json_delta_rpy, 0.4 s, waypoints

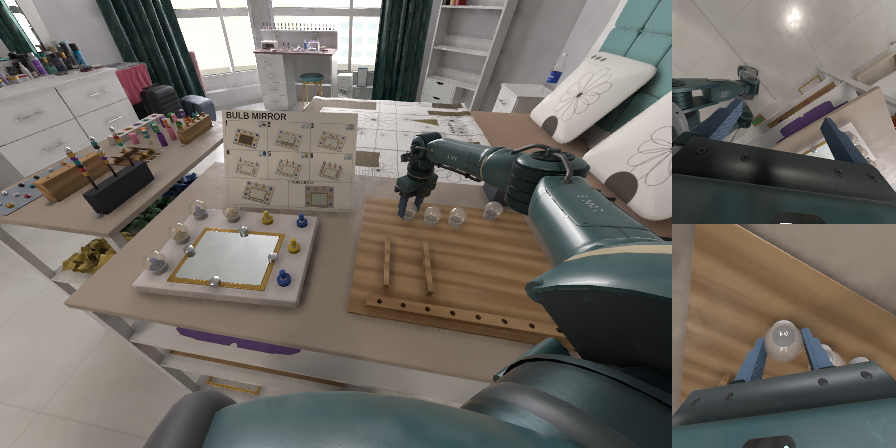R 550 -504 839, 3 1 -100, 3 -100 -1, 48. L 311 322 1086, 1 0 -100, 100 7 1, 110. Base. Head -26 42. Camera 104 -37 1327, 67 -33 -67, -44 -90 0

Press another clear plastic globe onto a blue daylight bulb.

{"right": {"position": {"x": -0.2, "y": 0.7, "z": 21.5}, "grip": 0.31}, "left": {"position": {"x": 0.2, "y": 0.2, "z": 0.0}, "rotation": {"roll": -0.1, "pitch": -0.1, "yaw": 0.0}}, "base": {"forward": 0.1, "left": 0.1, "turn_left": 0.0}}
